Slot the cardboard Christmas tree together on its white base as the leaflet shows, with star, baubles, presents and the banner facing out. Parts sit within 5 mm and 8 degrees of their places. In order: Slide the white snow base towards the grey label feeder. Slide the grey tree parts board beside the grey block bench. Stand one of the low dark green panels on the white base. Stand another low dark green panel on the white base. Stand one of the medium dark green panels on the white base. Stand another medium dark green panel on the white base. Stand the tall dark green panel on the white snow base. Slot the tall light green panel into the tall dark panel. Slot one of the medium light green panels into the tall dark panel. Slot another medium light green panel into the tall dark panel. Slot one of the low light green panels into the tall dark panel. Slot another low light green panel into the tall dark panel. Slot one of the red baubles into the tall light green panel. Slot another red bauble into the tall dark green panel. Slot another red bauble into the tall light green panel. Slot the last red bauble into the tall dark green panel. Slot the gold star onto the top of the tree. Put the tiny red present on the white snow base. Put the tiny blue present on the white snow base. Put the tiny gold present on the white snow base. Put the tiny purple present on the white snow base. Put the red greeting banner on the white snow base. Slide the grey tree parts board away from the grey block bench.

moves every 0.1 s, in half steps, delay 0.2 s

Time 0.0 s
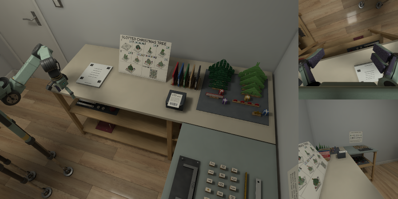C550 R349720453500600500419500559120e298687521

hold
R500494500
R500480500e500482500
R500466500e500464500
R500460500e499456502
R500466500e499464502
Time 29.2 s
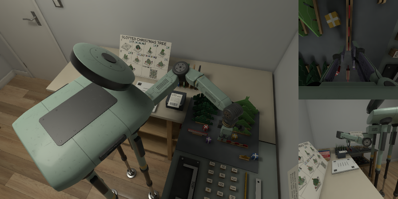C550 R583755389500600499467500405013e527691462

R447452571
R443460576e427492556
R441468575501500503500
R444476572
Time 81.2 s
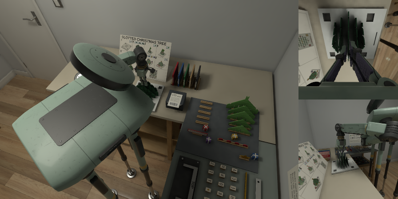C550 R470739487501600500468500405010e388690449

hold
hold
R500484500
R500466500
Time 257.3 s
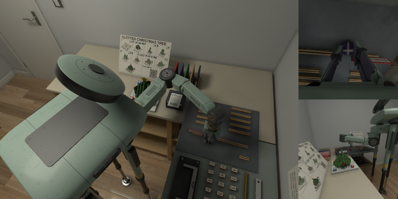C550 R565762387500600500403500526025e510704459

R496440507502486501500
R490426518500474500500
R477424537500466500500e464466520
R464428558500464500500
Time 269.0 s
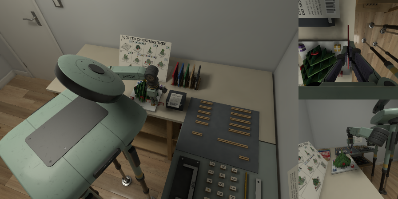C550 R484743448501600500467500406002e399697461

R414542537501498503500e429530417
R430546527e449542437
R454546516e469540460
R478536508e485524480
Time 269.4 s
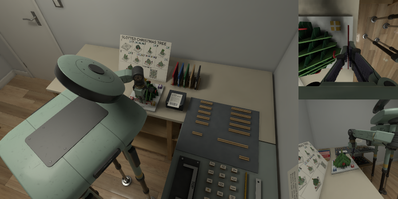C550 R465751456501600500468500405002e378703441

R495520503
R499506502500500500500
hold
hold
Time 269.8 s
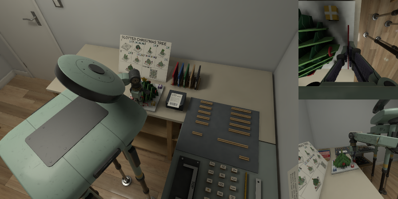C550 R460757458500600500468500405002e374709435

hold
R501504498497500501500
R501506498494500504500
R500508500494500504500
R500508500495498503500
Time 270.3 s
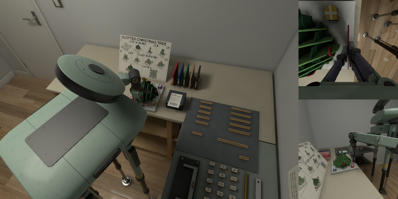C550 R460757458500600500468500405002e374709435

R500508500
R500506500499500502500
R502506501
R502506501
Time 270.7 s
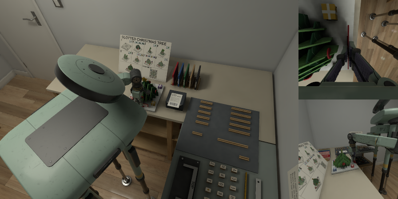C550 R460759458498600496469495405002e375709437

R501504503
R501504504
R503506505
R502506507
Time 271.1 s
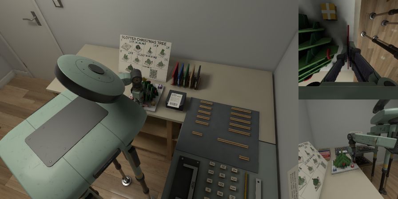C550 R460759458497600496468495405002e376709438

R501506504503500499500
R500508500505500497500
R499508496508500494500
R499508496508500496500
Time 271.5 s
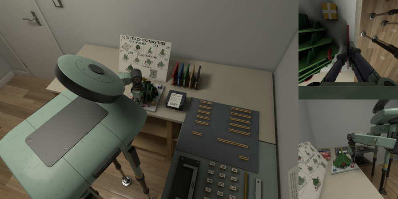C550 R461760459497600495468495405002e376709438

R499508497
R498508499
hold
R500502500501500498510
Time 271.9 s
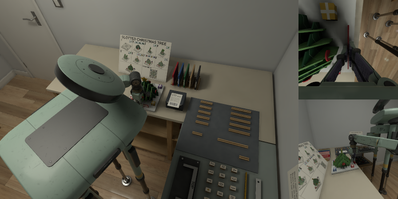C550 R460762458499600500468500405002e374711435

R500502500500500500503
R500502500500500500500
hold
hold
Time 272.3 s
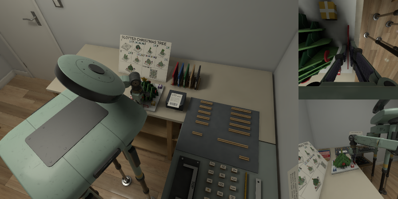C550 R460762458500600500468500405008e373712435

hold
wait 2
R500482500
R501464498500500500520
R503444499500498500500
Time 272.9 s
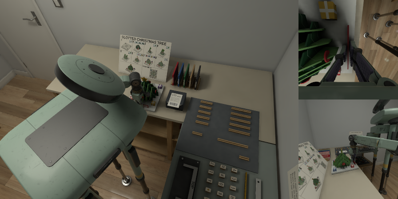C550 R460762458500600500468500405008e373712435

R507434498
R528436492500494500500
R551446485500492500500
R577458477498492499500
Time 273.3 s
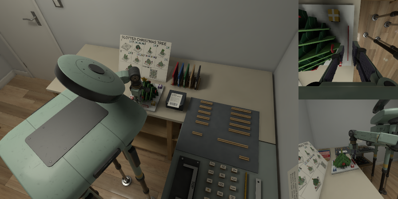C550 R461750458500600501469501405026e375706436

R594470472498492499500
R606480468500492500500
R608488468500492500500
R606494468498492499500
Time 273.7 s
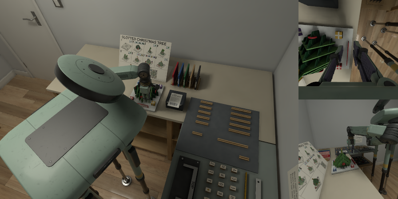C550 R479742453500600501475500403028e386693448

R608498467499492497500e618482571
R608500467501494498500e625500569
R608504468501494498500e628516564
R609508469499492497500e630508548
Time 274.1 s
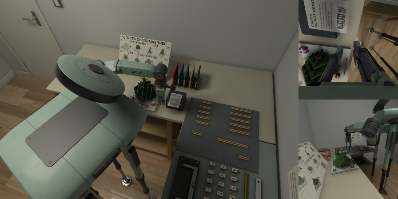C550 R501740445499600500481500402028e410683463

R605512470499492497500e621500530
R598512472501492498500e618518525
R585512473501492498500e602524517
R561512482501492498500
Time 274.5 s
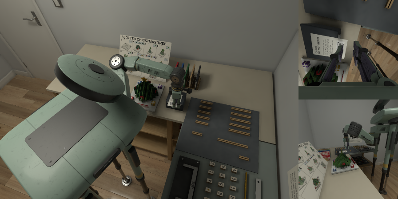C550 R524742439499600500486500401028e438684474

R537510489501492498500
R516506495
hold
hold
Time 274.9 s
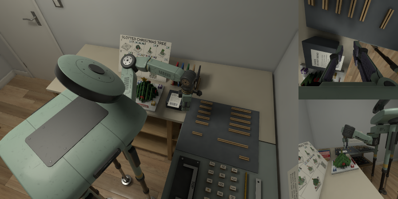C550 R535744435499600500492500400028e454686475

hold
B501501496
B504502484
B509505467
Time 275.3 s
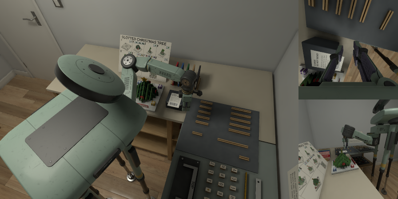C550 R536744435500600500492500400028e455686475

B513507452
B516508441
B518508435
B518509434
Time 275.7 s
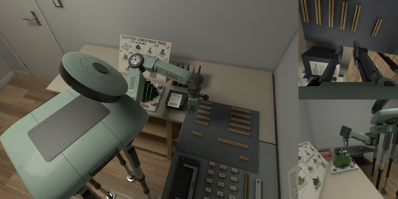C550 R545744427500600500481500402028e466686475

B517509437
B514507447
B510505461
B506503477
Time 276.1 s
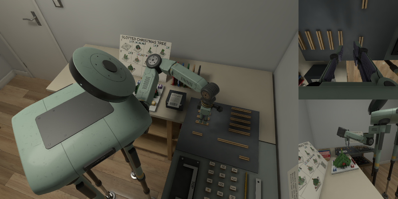C550 R561744407500600500462500408028e497686470

hold
hold
hold
hold
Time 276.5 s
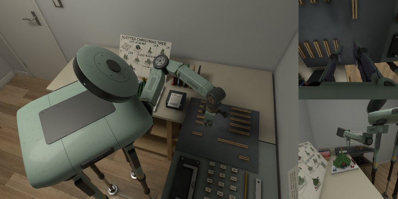C550 R564744403500600500458500409028e502686469

hold
R511500491500498500500
R525504481500496500500
R547514465500494500500
R562524453500494500500
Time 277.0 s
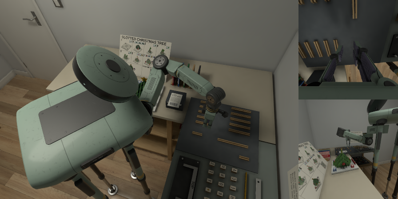C550 R565744403500600500458500409028e503686468

R571530446500494500500
R568534447500494500500
R553530461501494498500
R533522477499494497500
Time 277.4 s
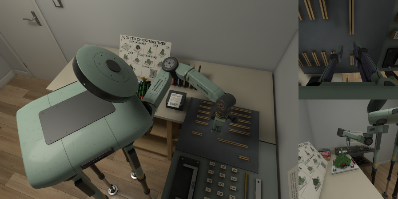C550 R577749394499600500462500407028e517687461

R515512488
hold
R500500500
hold
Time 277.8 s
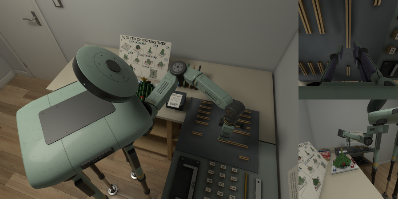C550 R585753388499600500466500406028e525689456

hold
hold
R500508500
R500518500
R500532500
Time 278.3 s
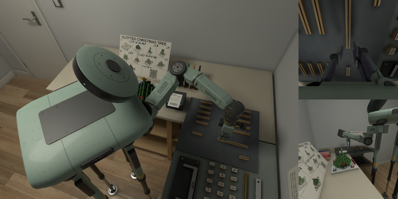C550 R585753388500600500466500406028e525689456

R500542500
R500544500
R501538498
R500526500
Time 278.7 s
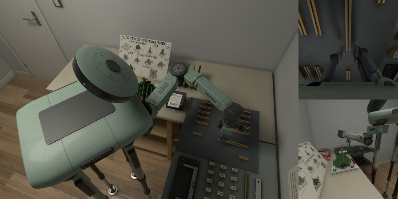C550 R585761388500600500466500406028e526693456

R500514500
hold
R500502500
hold
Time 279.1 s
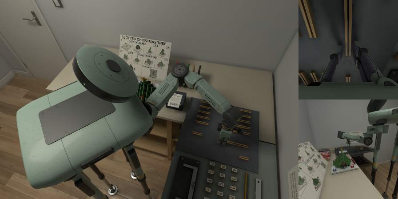C550 R585766388500600500466500406028e527694457

hold
R500500500502500501480
hold
hold
hold
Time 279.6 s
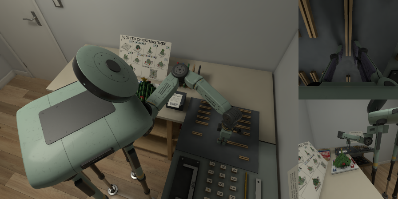C550 R585766388500600500466500406025e527694456

hold
hold
hold
hold
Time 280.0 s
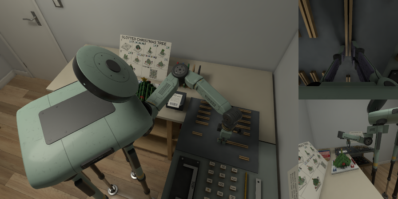C550 R585766388500600500466500406015e527694456

R500498500
R502496501
R508494503
R515494505
R522494510
R528496518
R535496527
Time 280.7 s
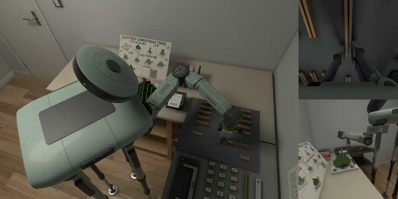C550 R586766388499600500466500406015e528694456

R539496534
R540496543
R537496548501498498500
R535496552
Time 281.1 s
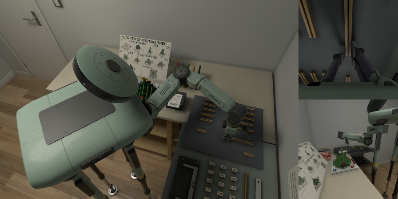C550 R593765393499600500466500406015e529695455

R535496554
R532496555
R532496557
R530496556
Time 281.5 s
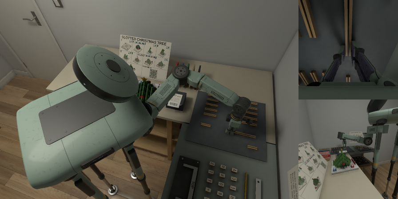C550 R601765404500600500467500406015e528697456

R528498556
R529498558
R527496558
R525494557
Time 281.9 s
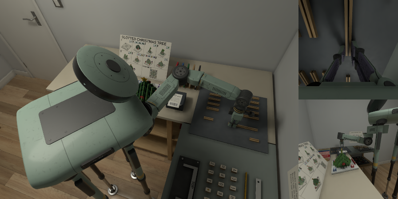C550 R608765416500600500467500406015e527699457

R525496559
R525496559
R523496558
R523496558
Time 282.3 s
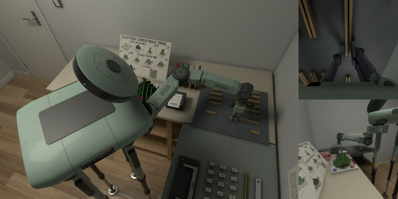C550 R613765428500600500467500406015e528700457

R522496560
R521494558
R522492560
R521494558
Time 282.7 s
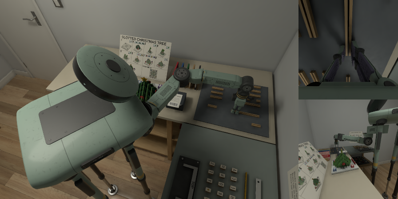C550 R618765441500600500466500406015e529702456

R518496553
R515496545
R513496538
R510498527
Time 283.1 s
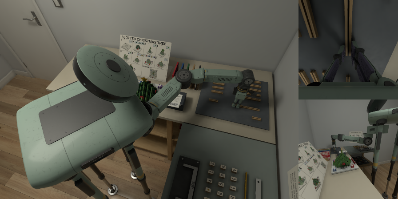C550 R623765454500600500466500406015e533704454

R506500519
R503500509
R501504504500500500512
hold
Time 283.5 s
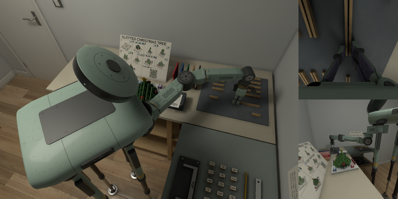C550 R625765459500600500467500406015e535705452

hold
hold
hold
hold
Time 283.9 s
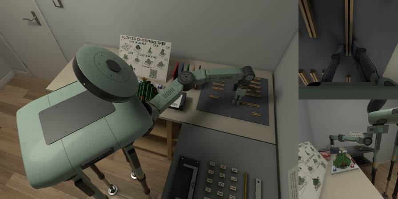C550 R625766460500600500467500406026e535705452

hold
hold
R501484498
R501466498500500500540
R496442499500500500540
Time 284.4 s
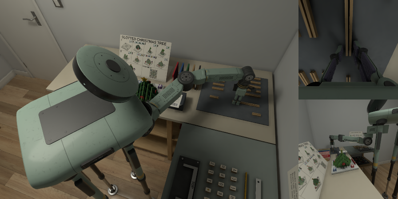C550 R625766459500600500467500406027e535705452

R489426496500500500540
R476410490500500500540
R467410485500500500540
R461414483500500500540
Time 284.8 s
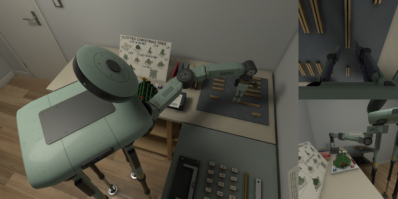C550 R623752459500600500467500406043e534700452

R461432483499500502540
R471452486499500502540
R478472490499500502540
R489488496500500500537
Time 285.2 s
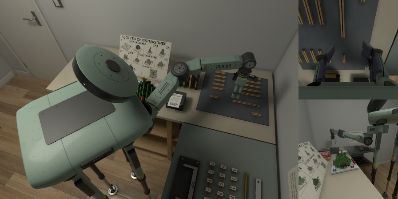C550 R615736455500600501467501406079e527690455

hold
R500500500
hold
hold
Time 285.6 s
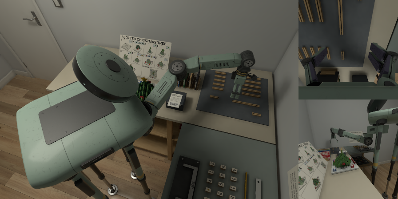C550 R613733454500600501467501406118e524687456

hold
hold
hold
hold
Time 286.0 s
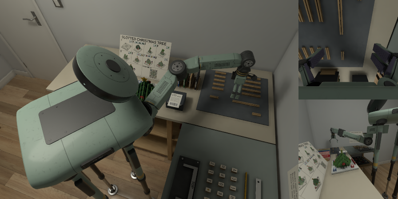C550 R613733454500600501467501406120e524687456

hold
hold
hold
hold
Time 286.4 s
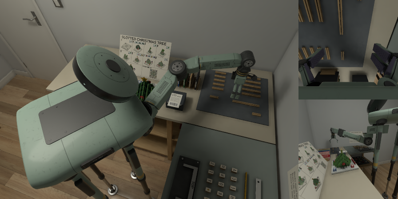C550 R613733454500600501467501406120e524687456

done
